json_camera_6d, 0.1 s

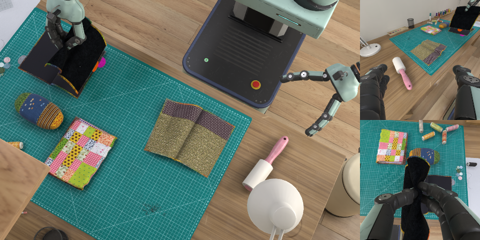R -356 -240 1311, -22 62 75, -88 -46 12, 0, tips 0 -12 174, 15 4 177, -15 5 175. L 361 -47 1281, -79 46 40, -36 -88 29, 152, tips 0 92 176, 15 -90 178, -15 -90 178. Camera 1377, 4 -32 -95
{"right": {"position": [-0.356, -0.240, 1.311], "rotation": [-0.423, 0.631, -0.651, -0.878, -0.463, 0.122], "gripper": 0.000, "thumb": [0.000, -0.012, 0.174], "index": [0.015, 0.004, 0.177], "middle": [-0.015, 0.005, 0.175]}, "left": {"position": [0.361, -0.047, 1.281], "rotation": [-0.489, -0.085, -0.868, -0.363, -0.885, 0.292], "gripper": 0.152, "thumb": [0.000, 0.092, 0.176], "index": [0.015, -0.090, 0.178], "middle": [-0.015, -0.090, 0.178]}}

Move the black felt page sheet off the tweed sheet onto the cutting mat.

{"right": {"position": [-0.309, -0.214, 1.308], "rotation": [-0.424, 0.634, -0.647, -0.878, -0.462, 0.123], "gripper": 0.000, "thumb": [0.000, 0.010, 0.163], "index": [0.015, -0.019, 0.165], "middle": [-0.015, -0.010, 0.168]}, "left": {"position": [0.360, -0.047, 1.281], "rotation": [-0.489, -0.085, -0.868, -0.363, -0.885, 0.291], "gripper": 0.152, "thumb": [0.000, 0.092, 0.177], "index": [0.015, -0.089, 0.179], "middle": [-0.015, -0.090, 0.178]}}
